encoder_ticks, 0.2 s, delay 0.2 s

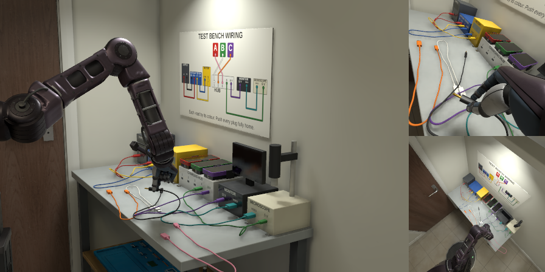R joints 138 44 113 115 -73 -59 -126, 255 -507 100, 18 25 -95, 80 -59 -1, 1, tips 12 29 106, 13 47 107, 5 38 53, -8 36 47, -18 34 43. Torso joints 643. Base. Camera -1114 -300 523, 95 -25 -19, -25 -97 0
3613,2551,3336,3360,1223,1379,615,1,12,29,106,13,47,107,5,38,53,-8,36,47,-18,34,43,643,0,0,2048

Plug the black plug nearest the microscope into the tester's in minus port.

3651,2380,3380,3505,1423,1477,692,0,15,46,100,16,31,101,5,37,53,-9,36,47,-18,34,43,643,0,0,2048
